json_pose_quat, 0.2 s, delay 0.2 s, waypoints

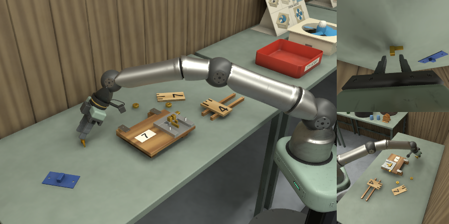R 850 -176 865, 56 10 -82, -18 98 0, 36. Base. Camera 764 920 1641, -17 -82 -55, -98 21 0
{"arm": {"position": [0.850, -0.176, 0.865], "rotation": [0.299, -0.085, 0.950, 0.024], "gripper": 0.036}, "base": [0.000, 0.000, 0.000]}

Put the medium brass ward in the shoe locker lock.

{"arm": {"position": [0.850, -0.176, 0.852]}}
